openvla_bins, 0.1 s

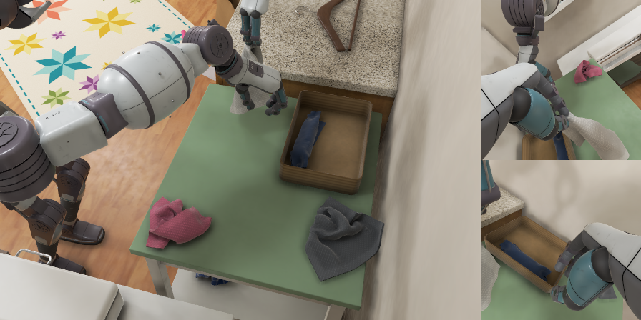R 50 -141 1187, 1 51 86, 100 6 -5, 27, tips 20 34 153, 30 82 155, 5 81 155. L 34 -324 1235, 0 66 76, 25 -73 63, 0, tips 23 -51 152, 31 -70 155, 6 -65 153. Camera 1079, -1 -65 -76

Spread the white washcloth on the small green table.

127 127 128 136 126 126 60 128 128 128 128 128 128 128 128 128 128 128 127 128 136 137 0 128 128 128 128 128 128 128 128 128
